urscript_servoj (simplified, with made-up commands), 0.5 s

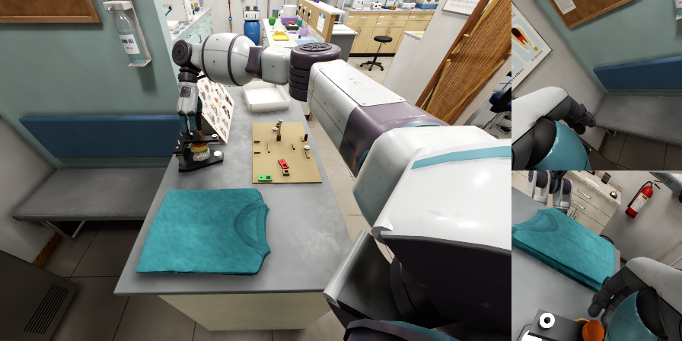R joints 110 46 -92 61 126 -98 -109, 768 -364 146, 1 1 -100, -58 81 0, 39, tips 21 29 153, 34 88 155, 9 88 155. L joints 106 39 -45 106 61 -110 49, 722 175 464, 0 0 -100, -100 0 0, 119, tips 22 14 152, 30 -130 154, 6 -130 154. Torso joints 487. Base. Head -47 45. Camera 168 -58 573, 48 -51 -71, -73 -68 0
right: servoj([1.9226, 0.8019, -1.6142, 1.0705, 2.1978, -1.7127, -1.9098])
right: rq_move(172)
right: set_thumb([0.021, 0.029, 0.153])
right: set_index([0.034, 0.088, 0.155])
right: set_middle([0.009, 0.088, 0.155])
left: servoj([1.8470, 0.6742, -0.7865, 1.8498, 1.0571, -1.9261, 0.8474])
left: rq_move(0)
left: set_thumb([0.022, 0.014, 0.152])
left: set_index([0.030, -0.130, 0.154])
left: set_middle([0.006, -0.130, 0.154])
set_torso([0.487])
set_base([0.000, 0.000, 0.0000])
set_head([-0.8175, 0.7937])

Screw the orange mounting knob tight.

right: servoj([1.9238, 0.7639, -1.6174, 1.0317, 2.1719, -1.7876, -1.9903])
right: set_thumb([0.021, 0.028, 0.153])
right: set_index([0.034, 0.087, 0.155])
left: servoj([1.8463, 0.6751, -0.7852, 1.8488, 1.0580, -1.9246, 0.8465])
set_base([0.000, 0.000, -0.0001])
